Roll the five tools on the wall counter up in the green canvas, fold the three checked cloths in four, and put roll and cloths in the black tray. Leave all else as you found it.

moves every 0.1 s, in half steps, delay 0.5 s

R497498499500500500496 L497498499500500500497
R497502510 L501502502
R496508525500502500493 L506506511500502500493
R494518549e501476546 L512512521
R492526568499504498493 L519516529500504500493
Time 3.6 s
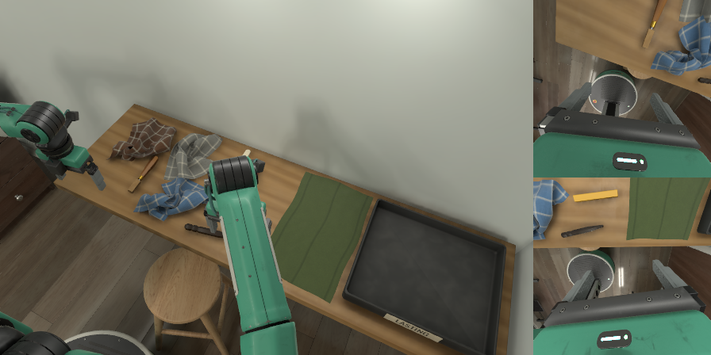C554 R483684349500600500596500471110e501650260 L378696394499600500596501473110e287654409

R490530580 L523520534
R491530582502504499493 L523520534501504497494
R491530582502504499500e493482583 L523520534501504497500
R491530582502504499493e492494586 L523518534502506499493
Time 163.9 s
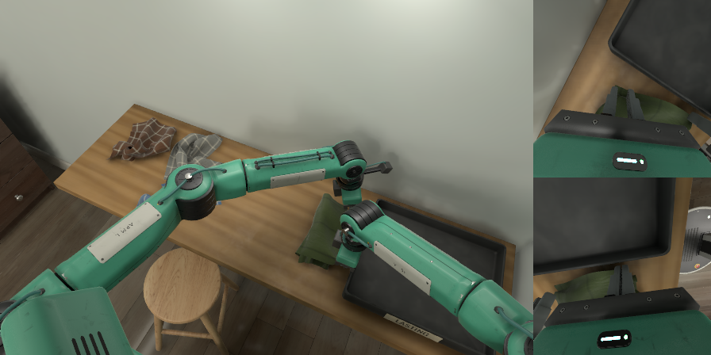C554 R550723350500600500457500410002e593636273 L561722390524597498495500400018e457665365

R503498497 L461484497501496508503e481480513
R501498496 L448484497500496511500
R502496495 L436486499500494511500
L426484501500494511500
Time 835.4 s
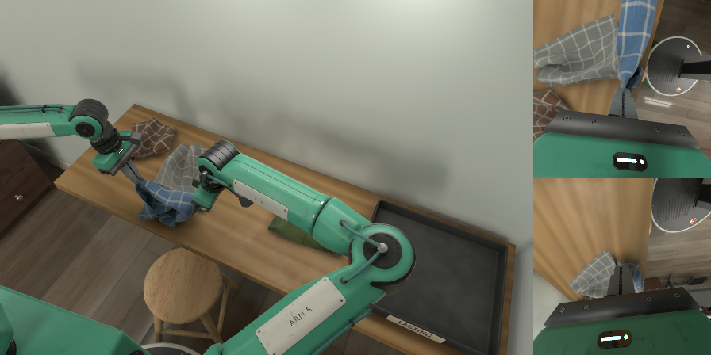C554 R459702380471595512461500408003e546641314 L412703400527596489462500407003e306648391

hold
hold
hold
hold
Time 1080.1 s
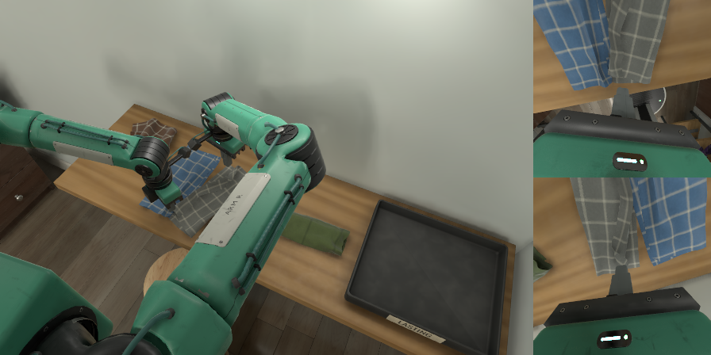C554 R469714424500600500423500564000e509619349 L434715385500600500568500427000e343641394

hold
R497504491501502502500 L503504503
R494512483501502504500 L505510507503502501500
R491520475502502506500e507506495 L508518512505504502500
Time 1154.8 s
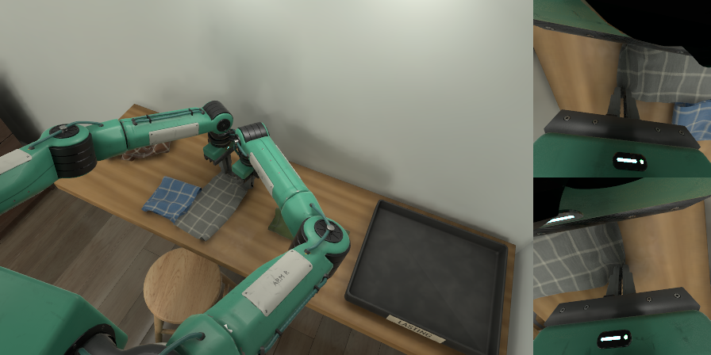C554 R484730418491600502563504577003e525663330 L467731431504600493436497424006e389653385

R489464487514482497500 L486462486505500490500
R488468483513484495500 L486466484505500490500
R486472484509486497500 L486472484504500492500
R489480487508490497500 L486480486502500495500e475490509
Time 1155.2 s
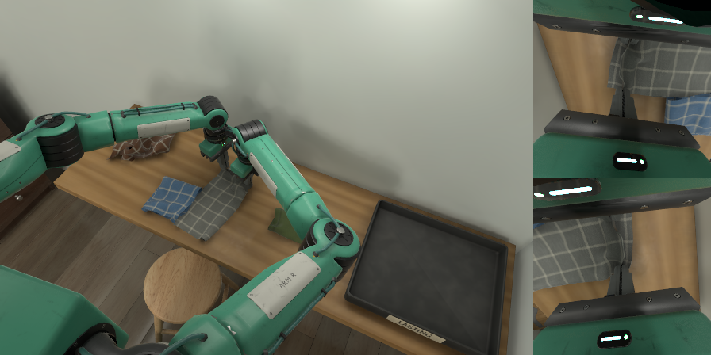C554 R483724416492599508558498582002e528661328 L466724429507600495436501423002e382650389

R493486492506492498500 L490486489502500495500
R496494495
L497496497
hold
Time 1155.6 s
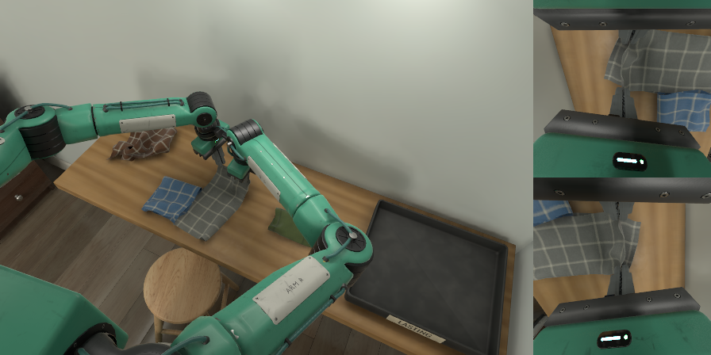C554 R481716413493598516547489588002e534658324 L464717426514599499436509424002e369648394

hold
R497498497
hold
L498500501
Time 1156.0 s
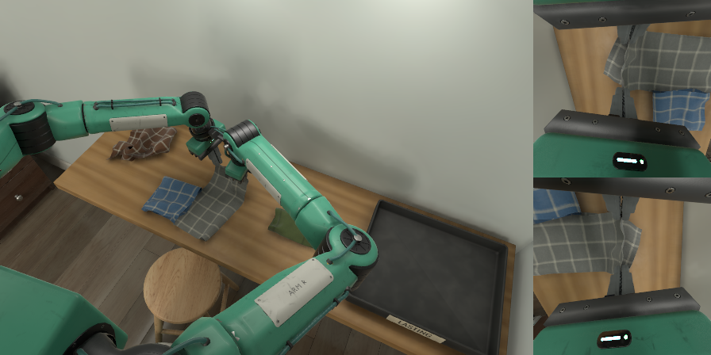C554 R480715412493598519544486589002e535658323 L463715425516599500436511424002e366646395

hold
hold
hold
R499498498505498507500 L502502499499504503500
R501500497508498512500 L504508501499506503500
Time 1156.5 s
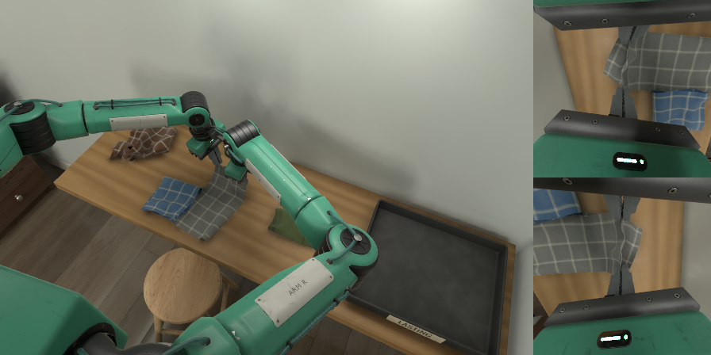C554 R480715412493598519544486589002e535658323 L463715425516599500436511424002e366646395

R502502499513498519500 L511518500498510505500
R500500500517498524500 L513524502496512508500
R500500500514498523500 L514528504497516510500
R500500500510498518500 L513530502498518507500
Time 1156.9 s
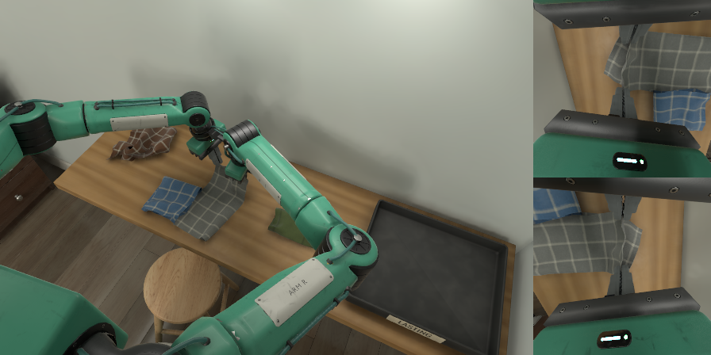C554 R480715412493598519544486589002e535658323 L463715426516599500436510424002e366646395

R499500503508498510500 L511532502500518506500
L510528503502518506500
R500498500 L507522502502514506500
L503516501502510506500
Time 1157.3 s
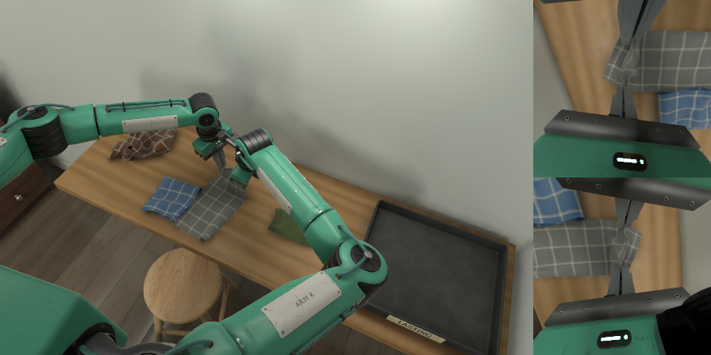C554 R481715412479594528545484588002e538661316 L465720426511599496430505429002e373648393

hold
hold
hold
hold
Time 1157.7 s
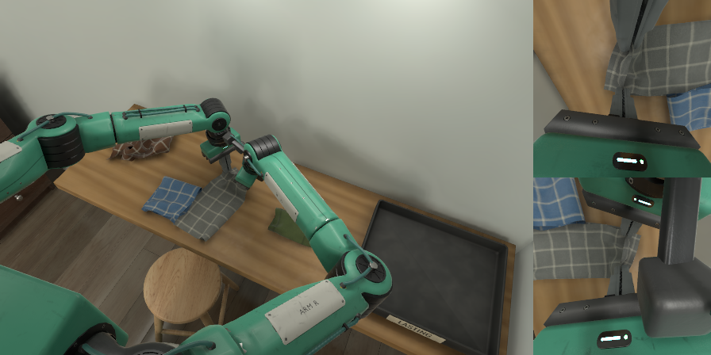C554 R481716413472591531545484588002e540663313 L469726427506600494420501440002e385651388

L496500501500500500510
L499498504500500500528
L503494508
L508490506503498501516
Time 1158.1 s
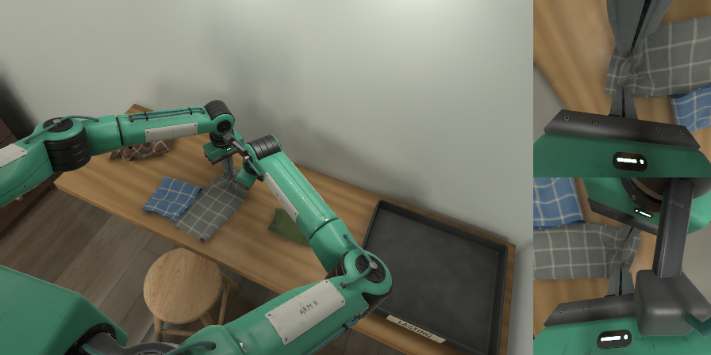C554 R481716413472591531545484588002e540663313 L470727427504600494419500442002e387651387

L510490505
L508492506500500500507
L506492504
L503494503
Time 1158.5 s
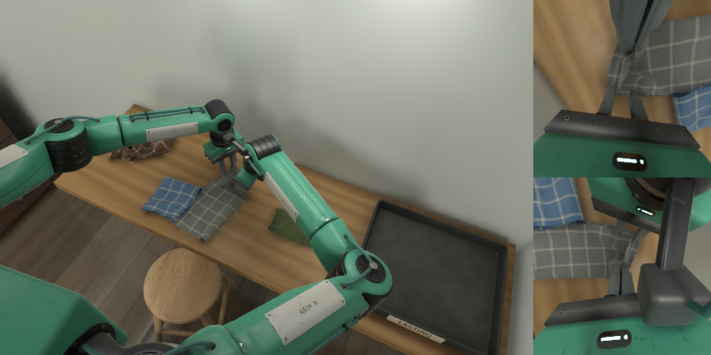C554 R481716413472591531545484588002e540663313 L470727428504600494419500442030e387651386

L500496500
hold
hold
hold
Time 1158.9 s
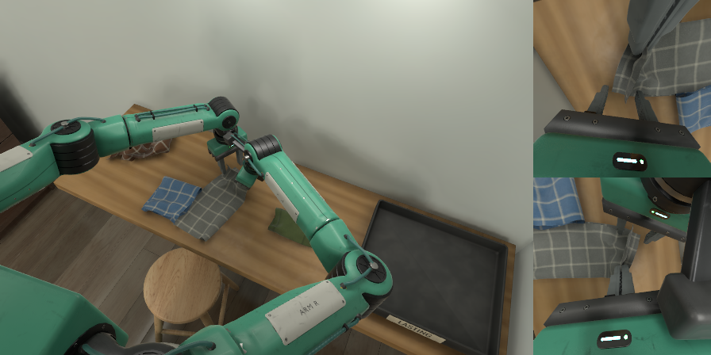C554 R481716413472591531545484588002e540663313 L472726430504600494419499441050e392650384

hold
hold
hold
hold
hold
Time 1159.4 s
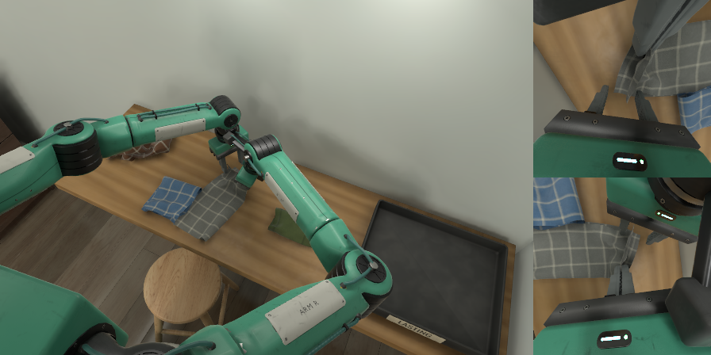C554 R481716413472591531545484588002e540663313 L473726430504600494419500441050e394650383

L497512491497500497504
L497526484496500495500
L495528487497500497500
L496518495
L499510496
L499506496
L495502498
hold
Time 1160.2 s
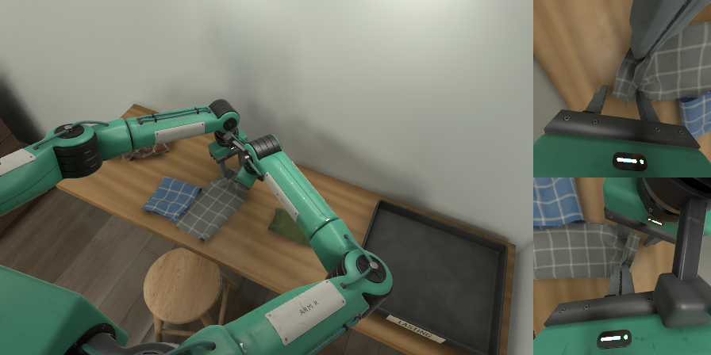C554 R481716413472591531545484588002e540663313 L473730428506600492419500441054e394653383

hold
hold
hold
R497498499 L494500496499500498491
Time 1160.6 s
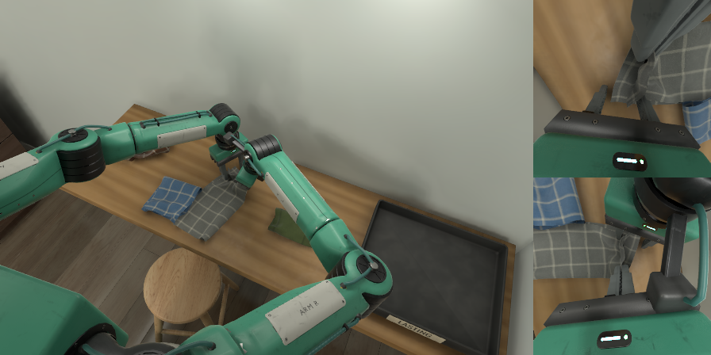C554 R481716413472591531545484588002e540663313 L473732428506599492419500441054e395653381

L494500496499500498482
L492500496
L492500496502500499490
L492500494
L494500494500500500490
L494500494500500500490
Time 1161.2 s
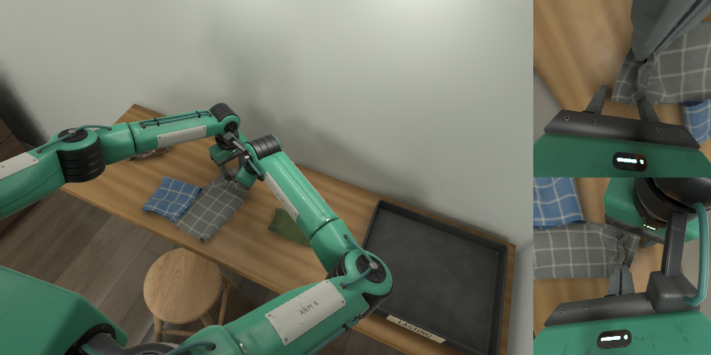C554 R481716413472591531545484588002e540663313 L473732428506599491419500441038e395654382

L494500494500500500492
L492500494500500500492
L492500496500500500495
hold
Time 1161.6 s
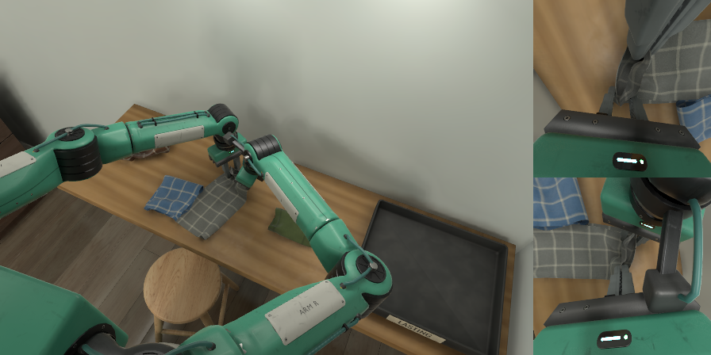C554 R481716413472591531545484588002e540663313 L472732428506599492419500441026e393654383

hold
hold
hold
hold
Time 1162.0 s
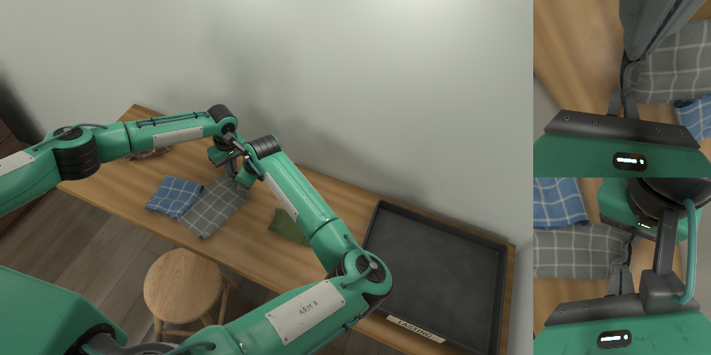C554 R481716413472591531545484588002e540663313 L472732427506599492419500441003e391654383

L494488496499498498500
L491474493499496498500e484486514
L488456489501492496500
L485446488502490493500
L481446488503490490500
L479454488503492490500
L481466490504494492500
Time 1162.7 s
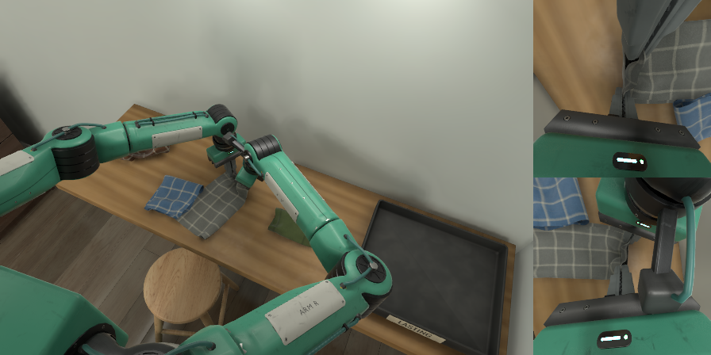C554 R481716413472591531545484588002e540663313 L472731427506599491419500441003e390654384

L484476491502494495500
L488486496
hold
hold
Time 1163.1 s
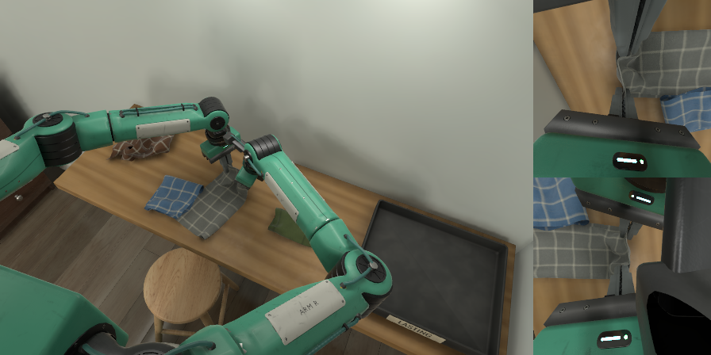C554 R481716413472591531545484588002e540663313 L469721425512599494424505435003e376649392

L494498500
hold
R503500497
R499492490501500496500 L489488493503498497500
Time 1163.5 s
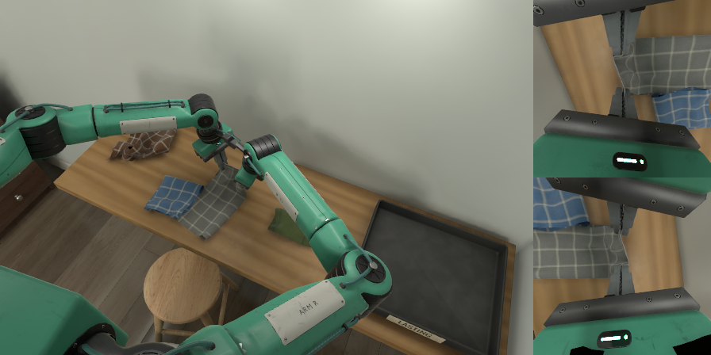C554 R480715413472591531544483588002e540663313 L467717423515599496426509433003e372648393

R491482482504498492500 L483476481505494490500
R479472471508494487500 L475466466507490483500e432490518
R469466460513490483500 L467462454510486480500
R466472452517490481500 L461468450512488479500
R465482449518490479500 L458478447516490480500
R462492447519490476500e507500489 L458490447519492481500
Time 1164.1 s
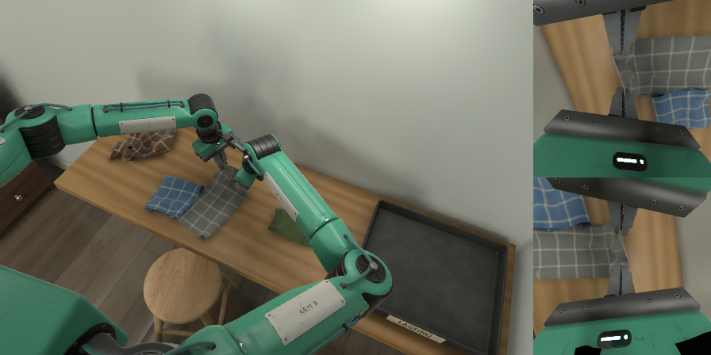C554 R480715412472591532544483588002e540663312 L467717423516599497427510433003e370648394

R462498446519492476500e504502492 L458496447519494483500
R459512442519490476500 L457510443517494483500
R457528439519488474500 L455526439517494483500
R457540439517488475500 L455540439517496483500
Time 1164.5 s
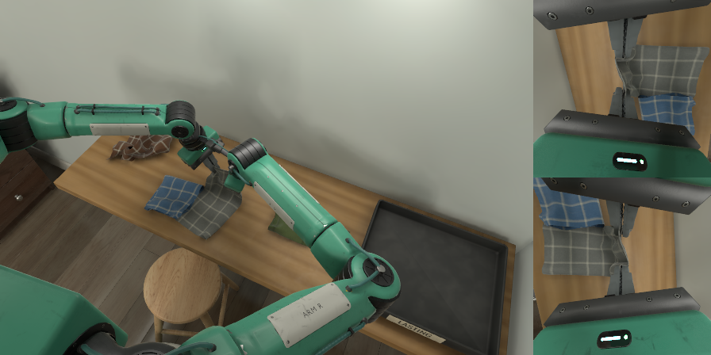C554 R474708404480589540535468588002e544661309 L460710413531595508436527428003e349646397

R458546441515490478500 L459548442518498485500
R463548449512492481500 L464548451514498486500
R470546457511492483500 L470546457511498490500
R477538470508494487500 L476538468510498492500
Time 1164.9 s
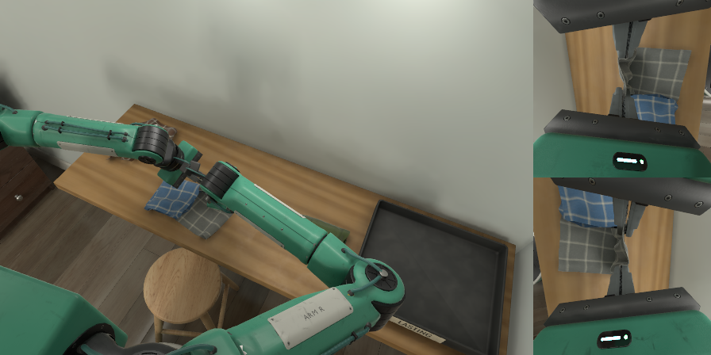C554 R466710393491585551522452585002e544664306 L452710402542588522444544430003e335651396

R484528478506496492500e495480529 L484528478506498494500
R492516488502498495500e504454541 L492516488
Re503466527 L496506495502500499500
L499500498
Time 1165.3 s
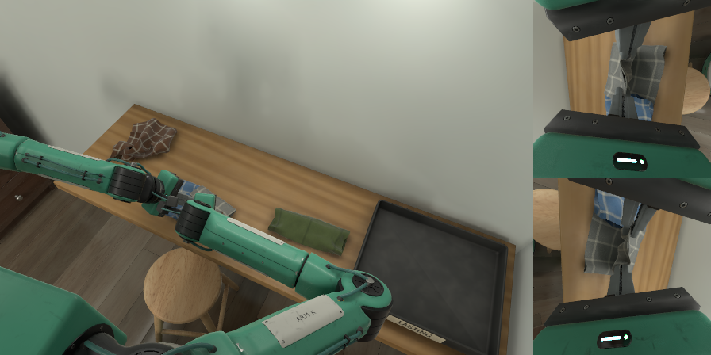C554 R458719381500580560508440580002e540673305 L444720391550580533451557434003e326662390

hold
hold
hold
R499498498 L500498500
